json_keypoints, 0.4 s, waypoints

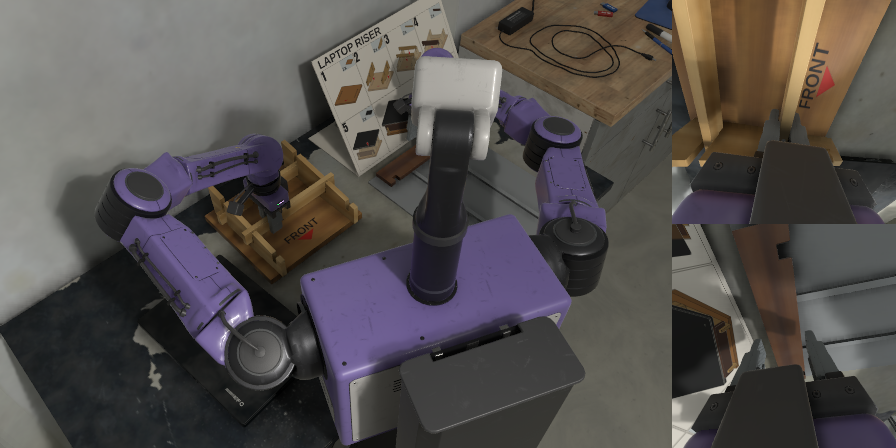R 640 -265 58, -5 12 -99, -91 -40 0, 58. L 515 146 63, 0 0 -100, -92 -40 0, 16. Base. Camera -364 242 1113, 61 -17 -77, -31 -95 -4
{"right": {"points": [646.0, -279.9, 177.3, 675.7, -249.6, 58.4, 604.2, -281.2, 58.2]}, "left": {"points": [514.8, 146.2, 182.6, 498.6, 139.1, 62.6, 531.4, 153.5, 62.7]}, "base": [0.0, 0.0, 0.000]}

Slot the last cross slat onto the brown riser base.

{"right": {"points": [646.0, -279.7, 177.2, 675.7, -249.4, 58.4, 604.2, -281.0, 58.2]}, "left": {"points": [514.5, 147.0, 170.6, 505.8, 142.9, 50.6, 524.1, 150.9, 50.6]}, "base": [0.2, 0.0, 0.000]}
